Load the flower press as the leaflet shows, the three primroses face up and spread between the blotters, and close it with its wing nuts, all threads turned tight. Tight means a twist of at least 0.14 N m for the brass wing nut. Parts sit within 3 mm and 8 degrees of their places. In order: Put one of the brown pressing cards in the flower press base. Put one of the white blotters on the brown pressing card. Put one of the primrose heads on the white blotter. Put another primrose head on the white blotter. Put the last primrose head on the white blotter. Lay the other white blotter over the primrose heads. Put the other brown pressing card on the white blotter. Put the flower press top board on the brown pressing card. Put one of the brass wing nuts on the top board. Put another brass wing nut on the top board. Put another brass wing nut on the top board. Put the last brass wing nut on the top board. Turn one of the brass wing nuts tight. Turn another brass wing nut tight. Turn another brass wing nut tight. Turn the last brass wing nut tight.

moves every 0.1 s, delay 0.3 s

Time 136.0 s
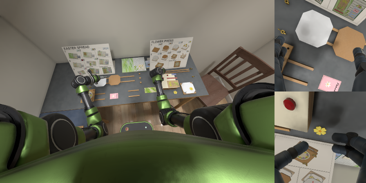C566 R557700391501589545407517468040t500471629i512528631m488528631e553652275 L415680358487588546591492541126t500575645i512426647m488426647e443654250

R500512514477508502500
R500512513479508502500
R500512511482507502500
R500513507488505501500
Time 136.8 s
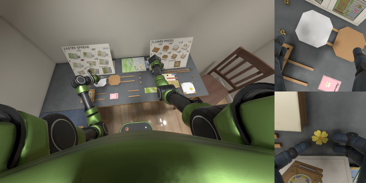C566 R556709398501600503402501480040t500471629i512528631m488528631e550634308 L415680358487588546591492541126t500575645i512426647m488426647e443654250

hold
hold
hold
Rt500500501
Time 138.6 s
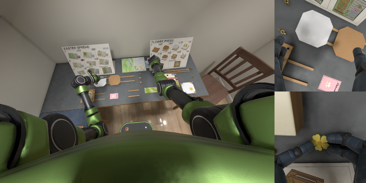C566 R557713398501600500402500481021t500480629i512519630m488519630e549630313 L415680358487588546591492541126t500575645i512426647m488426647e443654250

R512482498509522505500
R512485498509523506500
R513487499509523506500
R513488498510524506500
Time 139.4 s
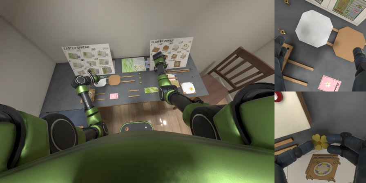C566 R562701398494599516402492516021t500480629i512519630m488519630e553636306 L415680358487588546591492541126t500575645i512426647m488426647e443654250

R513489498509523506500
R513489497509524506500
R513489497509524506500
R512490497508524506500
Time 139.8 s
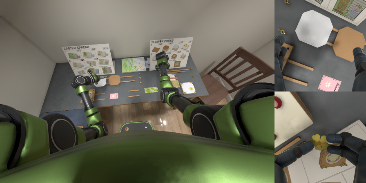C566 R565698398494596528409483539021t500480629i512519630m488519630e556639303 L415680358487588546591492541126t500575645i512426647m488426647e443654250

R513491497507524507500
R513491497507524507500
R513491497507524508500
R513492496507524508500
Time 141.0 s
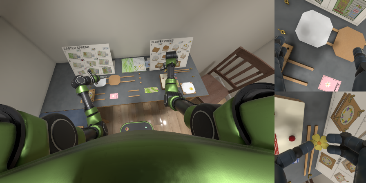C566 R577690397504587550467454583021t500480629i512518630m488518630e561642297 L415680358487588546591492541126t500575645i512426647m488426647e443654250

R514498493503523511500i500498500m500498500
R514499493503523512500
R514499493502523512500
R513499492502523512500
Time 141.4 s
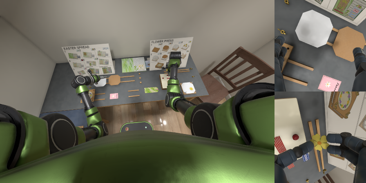C566 R582689395508585551495449586021t500480629i512519630m488519630e564643296 L415680358487588546591492541126t500575645i512426647m488426647e443654250

R513499492502523512500
R513499492503523512500
R514499492503523513500
R514499492503523513500
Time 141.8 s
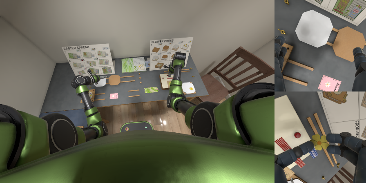C566 R586689393510585551522448582021t500480629i512518631m488518630e566643295 L415680358487588546591492541126t500575645i512426647m488426647e443654250

R514499492503523513500
R513500492503523512500
R513500492503523512500
R513499493503523512500
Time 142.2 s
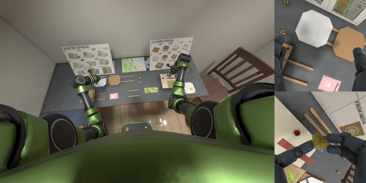C566 R590689391512585551548450572020t500480629i512518631m488518630e569644292 L415680358487588546591492541126t500575645i512426647m488426647e443654250

R514499493503523512500
R514499493503523512500
R514500492503523512500
R513499492504523512500
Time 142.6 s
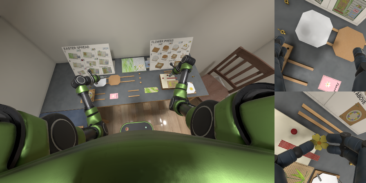C566 R594689389513585550570456556020t500480629i512518631m488518630e571645289 L415680358487588546591492541126t500575645i512426647m488426647e443654250

R513499492504523512500
R513499492504523512500
R513499492504523511500
R513499492504523511500
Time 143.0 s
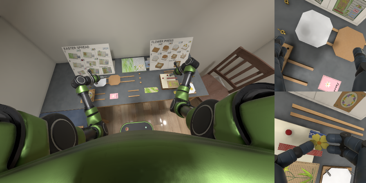C566 R598690387515586550587465535020t500481629i512518631m488518630e572647286 L415680358487588546591492541126t500575645i512426647m488426647e443654250

R513499492504523511500
R513500492503523511500
R513501491503524511500
R513501491503524511500
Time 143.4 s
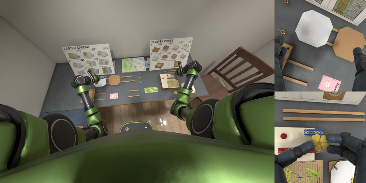C566 R603689385516585549596475511020t500481629i512518631m488518630e573648282 L415680358487588546591492541126t500575645i512426647m488426647e443654250

R513502491502524511500
R513502490501524510500t500503499i500498499m500498499
R513502491501524510500
R513502490500524509500
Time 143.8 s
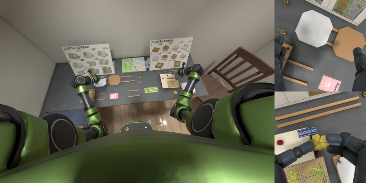C566 R607690382518586547598487485020t500481629i512518631m488518630e572649278 L415680358487588546591492541126t500575645i512426647m488426647e443654250

R513503490500524509500
R513503490500524509500
R512504490499523509500
R509503492499517507500
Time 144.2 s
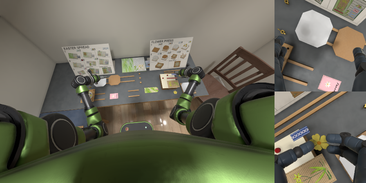C566 R611691380520588543592498461019t500481629i512518630m488518630e572651275 L415680358487588546591492541126t500575645i512426647m488426647e443654250

R505501495500511504500
hold
hold
R500499499500500500500
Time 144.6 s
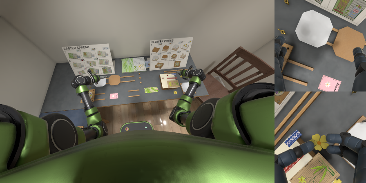C566 R615692377522590537580506440019t500481629i512518630m488518630e571651273 L415680358487588546591492541126t500575645i512426647m488426647e443654250

hold
hold
R504501496499507503500
R508502493498515505500
R511504490498521508500
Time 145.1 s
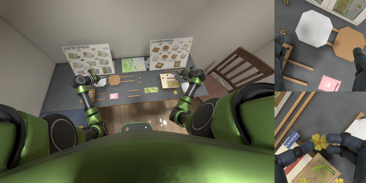C566 R615692376522591536577507436019t500481629i512518630m488518630e571651272 L415680358487588546591492541126t500575645i512426647m488426647e443654250

R512504489498523509500
R513505489497524509500
R513506489497524509500
R513506488496524509500
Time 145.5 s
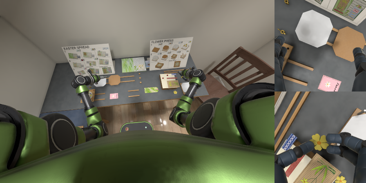C566 R617693375522592532569509428019t500481629i512518630m488518630e571651272 L415680358487588546591492541126t500575645i512426647m488426647e443654250

R513506488496524509500
R513506488495524509500
R513507488495524509500
R513507488495524508500
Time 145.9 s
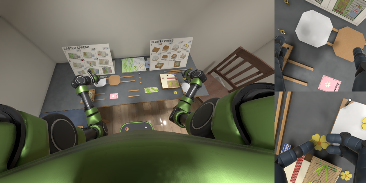C566 R621695372520595524547512413019t500481629i512518630m488518630e571652271 L415680358487588546591492541126t500575645i512426647m488426647e443654250

R513507488495524508500
R513507488495524509500
R513507487495524509500
R513507487495524509500
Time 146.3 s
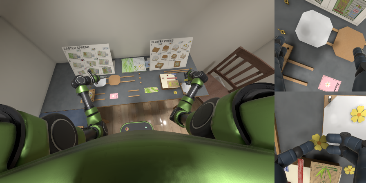C566 R625697368515598514522511403019t500481629i512518630m488518630e572651272 L415680358487588546591492541126t500575645i512426647m488426647e443654250

R513507487495524509500
R512505489496522508500
R510505491496518506500
R506503494498512504500
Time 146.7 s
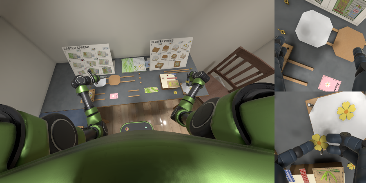C566 R629700364508600506496506400019t500481629i512518630m488518630e573651273 L415680358487588546591492541126t500575645i512426647m488426647e443654250

R503501496
hold
hold
hold
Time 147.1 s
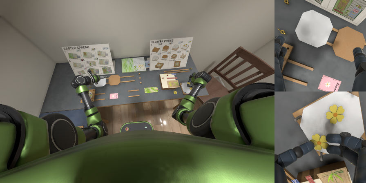C566 R632702361500600501475501403019t500481629i512518630m488518630e575650275 L415680358487588546591492541126t500575645i512426647m488426647e442654250

R500505499499500500500
R499510499
R499515499
R499516499
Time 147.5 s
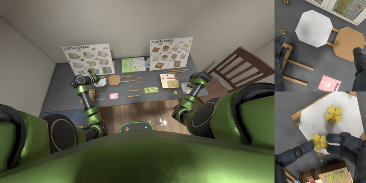C566 R633702361500600501473501404019t500481629i512518630m488518630e575650275 L415680358487588546591492541126t500575645i512426647m488426647e442654250

R499514499
R499511499500499499500
hold
Ri500498499
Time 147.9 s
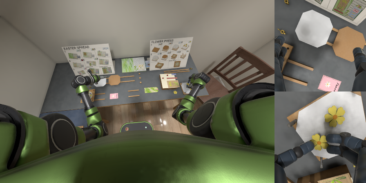C566 R632707361500600500473500404019t500481629i512518630m488518630e576650275 L415680358487588546591492541126t500575645i512426647m488426647e442654250

R500500499500500500500t500500499i500500499m500500499
Rt500495500i500505500m500505500
Rt500492501i500508501m500508501
Ri500507501
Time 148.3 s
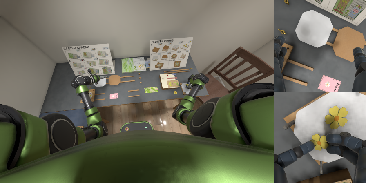C566 R632709361500600499474500404019t500481629i512518630m488518630e575650275 L415680358487588546591492541126t500575645i512426647m488426647e442654250

hold
Rm500502500
hold
hold
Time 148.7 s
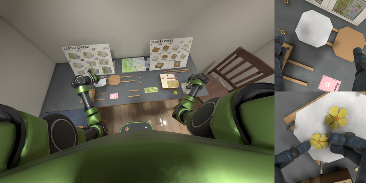C566 R632709361500600499473499404033t500474630i512525631m488525631e576650275 L415680358487588546591492541126t500575645i512426647m488426647e442654250

hold
R499490499
R498481498501499499500t500498500i500502500m500502500
R494474495502493497500
R489474492504487495500i500502500
R484479488505482493500
R482484487506479492500
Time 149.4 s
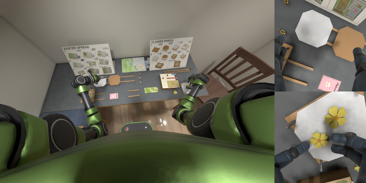C566 R632707361500600500473500404036t500473630i512526631m488526631e575650275 L415680358487588546591492541126t500575645i512426647m488426647e442654250

R481488486507477492500
R481489486507477491500
R482490485507477491500
R482490485507477491500
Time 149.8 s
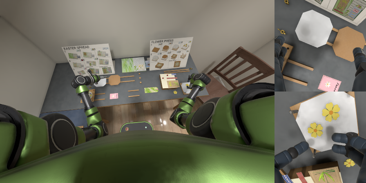C566 R629700358506600505489505401039t500471630i512528631m488528631e571652269 L415680358487588546591492541126t500575645i512426647m488426647e442654250

R481490485506476492500
R481490486506476492500
R481491486506476492500
R481492486505476492500
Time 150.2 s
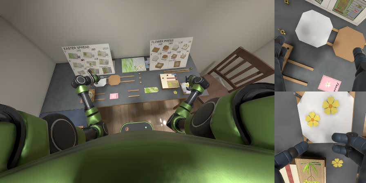C566 R623697354514598514515512402039t500471630i512528631m488528631e565654261 L415680358487588546591492541126t500575645i512426647m488426647e443654250

R481492485504476492500
R481493485503475492500
R481494485502475492500
R481495486500475492500
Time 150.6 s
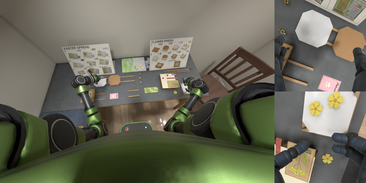C566 R618694350518595525540516410039t500471630i512528631m488528631e560655255 L415680358487588546591492541126t500575645i512426647m488426647e443654250

R481498485498475493500
R481500485497476492500
R481503485497476492500
R481505486498476491500
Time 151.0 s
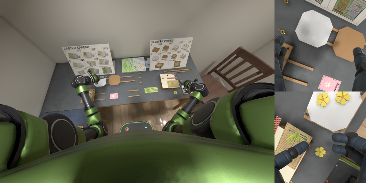C566 R612692346519593532564513424039t500471630i512528631m488528631e557655250 L415680359487588546591492541126t500575645i512426647m488426647e443654250

R481507486498476491500
R481508486499476491500
R481509485499476491500
R481510485499476490500
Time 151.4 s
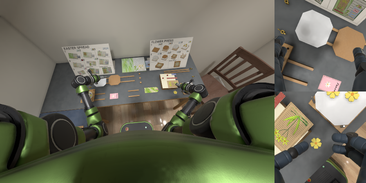C566 R606693342519592534582504443039t500471630i512528631m488528631e555655248 L415680359487588546591492541126t500575645i512426647m488426647e443654250

R483509487500479491500
R486507489500482493500
R491505493500488495500
R495502496
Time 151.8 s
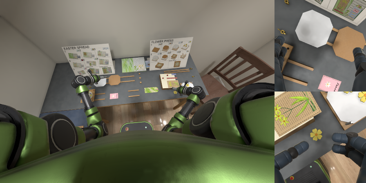C566 R600696338519591538594495466039t500471630i512528631m488528631e552655244 L415680359487588546591492541126t500575645i512426647m488426647e443654250

hold
hold
hold
R502503502495500502500
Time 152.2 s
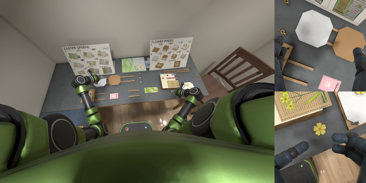C566 R597698335519589541597488481039t500471630i512528631m488528631e550654242 L415680359487588546591492541126t500575645i512426647m488426647e443654251

R503507506490500505500
R506512510484500508500
R507515513481500509500
R508517514478501510500
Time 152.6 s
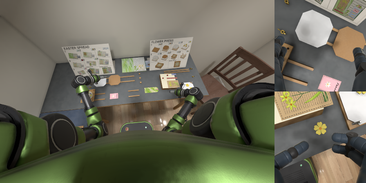C566 R597698336518590539598488482039t500471630i512528631m488528631e550654242 L415680359487588546591492541126t500575645i512426647m488426647e443654251

R507517514478501510500
R506517512479500509500
R505516510482500508500
R504516507487500506500
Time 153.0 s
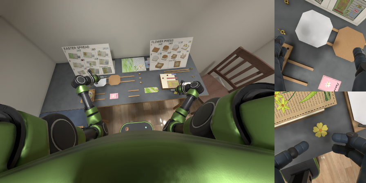C566 R598703339509598520598494483039t500471630i512528631m488528631e559655253 L415680359487588546591492541126t500575645i512426647m488426647e442654250

R502515504
R501515501
R500514500499500501500
R500510499
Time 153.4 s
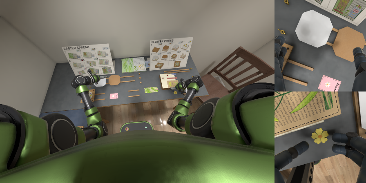C566 R600709342501600501599499484039t500471630i512528631m488528631e567653266 L415680358487588546591492541126t500575645i512426647m488426647e442654250

R500506499
hold
hold
hold
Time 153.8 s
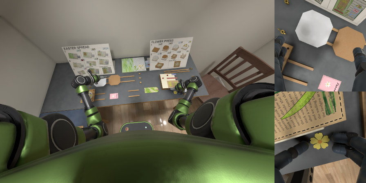C566 R600713342499600499599500484039t500471630i512528631m488528631e569653268 L415680358487588546591492541126t500575645i512426647m488426647e443654250

Rt500508500i500491500m500491500
Rt500512500i500488500m500488500
Rt500509500i500492500m500491500
Rt500502499i500498499m500498499
Rt500502498i500498498m500498498
hold
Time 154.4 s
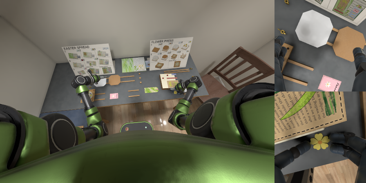C566 R600713342499600500599501484027t500477629i512521631m488522631e569652268 L415680358487588546591492541126t500575645i512426647m488426647e443654250

Rt500503499i500497499m500497499
hold
hold
R500491499
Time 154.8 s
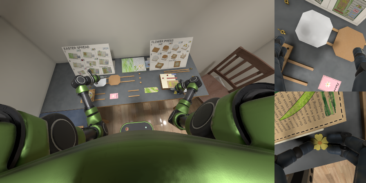C566 R600713342499600500599501484021t500481628i512519630m488518630e569652268 L415680358487588546591492541126t500575645i512426647m488426647e443654250

R500482499501501500500
R504475500503506499500
R508474501505512499500
R512478502507517498500
R514482503508521498500
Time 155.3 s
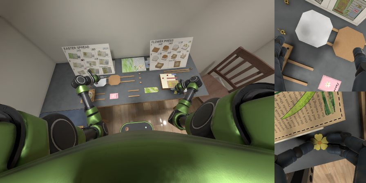C566 R600712342499600500599501484020t500480629i512518630m488518630e569653268 L415680358487588546591492541126t500575645i512426647m488426647e443654250

R516486502509522498500
R516488502509523498500
R516488503509523498500
R516489503508523498500
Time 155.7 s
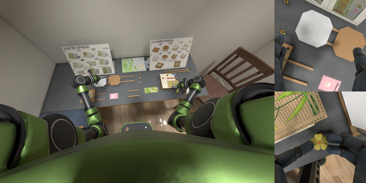C566 R603704343501600506595500469020t500480629i512518630m488518630e568653265 L415680358487588546591492541126t500575645i512426647m488426647e443654250

R516491503507524499500
R517492503506524499500
R517495503504524500500
R517495504503524501500
